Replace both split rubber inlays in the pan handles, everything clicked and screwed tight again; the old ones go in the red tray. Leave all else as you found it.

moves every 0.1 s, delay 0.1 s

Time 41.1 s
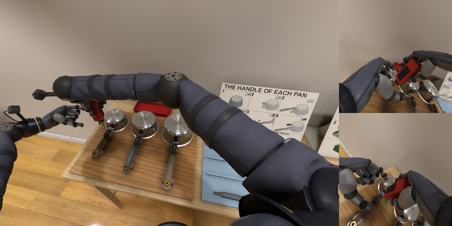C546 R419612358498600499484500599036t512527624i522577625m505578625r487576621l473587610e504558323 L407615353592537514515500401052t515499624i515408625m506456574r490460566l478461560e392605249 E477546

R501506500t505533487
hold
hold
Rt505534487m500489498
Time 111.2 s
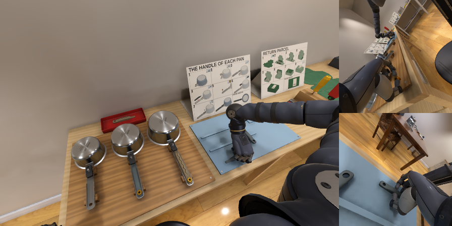C546 R580654325495600494538497407004t518532606i519560608m507544567r491540560l479539554e616564305 L421647255516591539412531464005t521468607i521441608m507455563r490458556l478458550e396589156 E477546

R486474495500504500500
R472475491500509499500m500501498r499501498l500501499
R460481488500512499500e493498509
R452489486500514499500e488500515
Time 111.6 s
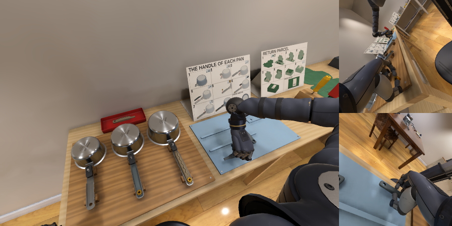C546 R574644324495600495532497405004t518533606i518560608m507544564r490541557l479540552e617562304 L421647255516591539412531464005t521468607i521441608m507455563r490458556l478458550e396589156 E477546

R449493485500515498500i501491496m500501499r500502499l500501499e486503517
R449494485500516498500e484504518
R449494485500516499500
R449494485500516500500
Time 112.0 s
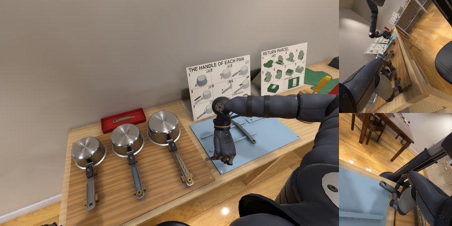C546 R554640317497600497511497401005t518533606i518559608m507545563r490543556l478542551e612563310 L421647255516591539412531464005t521468607i521441608m507455563r490458556l478458550e396589156 E477546

R449494484500515500500
R449494484499515499500
R448495484499516499500e476505519
R448496485499516500500e473504519
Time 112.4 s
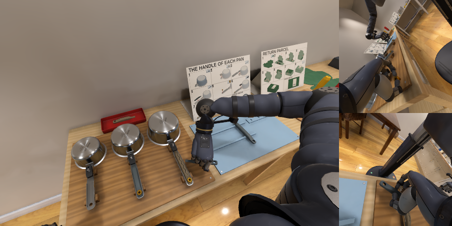C546 R532638311498600497488497401005t518533606i518559608m507545563r490543556l478542551e603566318 L421647255516591539412531464005t521468607i521441608m507455563r490458556l478458550e396589156 E477546

R448498485500516500500 Lt500487493i499510494
R448499485500516499500
R448499485499516500500
R448499485499516500500e465507515
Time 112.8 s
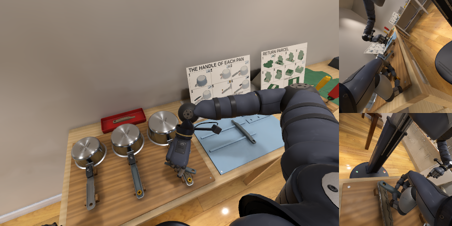C546 R510637304500600497466497406005t518533606i518559608m507545563r490543556l478542551e590569326 L421647255516591539412531464005t521468607i518441608m507455563r490458556l478458550e396589156 E477546

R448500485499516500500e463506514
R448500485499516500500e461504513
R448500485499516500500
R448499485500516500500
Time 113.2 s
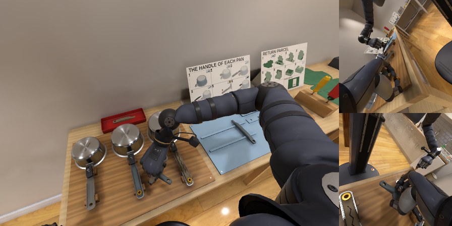C546 R488636298501600495445496417005t518533606i518559608m507545563r490543556l478542551e575571332 L421647255516591539412531464005t521468607i518441608m507455563r490458556l478458550e396589156 E477546

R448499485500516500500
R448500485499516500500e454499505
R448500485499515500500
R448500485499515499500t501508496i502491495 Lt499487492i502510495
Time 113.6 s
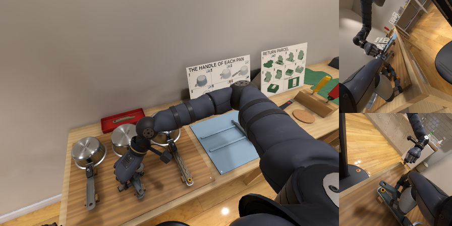C546 R467636291501600493427496432003t518534606i518558608m507545563r490543556l478542551e556572336 L421647255516591539412531464005t521468607i518441608m507455563r490458556l478458550e396589156 E477546

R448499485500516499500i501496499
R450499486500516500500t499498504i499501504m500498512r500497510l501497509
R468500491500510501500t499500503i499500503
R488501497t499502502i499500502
